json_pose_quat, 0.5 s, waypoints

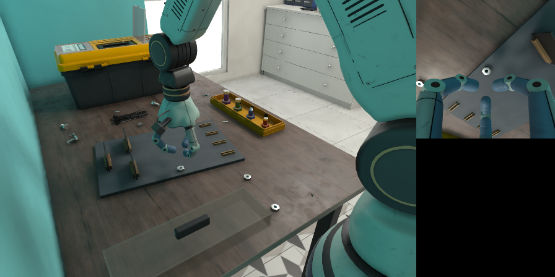R 380 -130 63, 0 -1 -100, 88 -48 0, 25, tips 0 -20 133, 18 10 132, -18 11 132. Base. Camera 91 358 453, 34 -78 -53, -92 -40 -1
{"arm": {"position": [0.380, -0.130, 0.063], "rotation": [0.002, 0.859, 0.512, -0.003], "gripper": 0.025, "thumb": [0.000, -0.020, 0.133], "index": [0.018, 0.010, 0.132], "middle": [-0.018, 0.011, 0.132]}, "base": [0.000, 0.000, 0.000]}

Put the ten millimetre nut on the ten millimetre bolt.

{"arm": {"position": [0.382, -0.121, 0.046], "rotation": [0.000, 0.841, 0.542, -0.002], "middle": [-0.017, 0.011, 0.132]}}
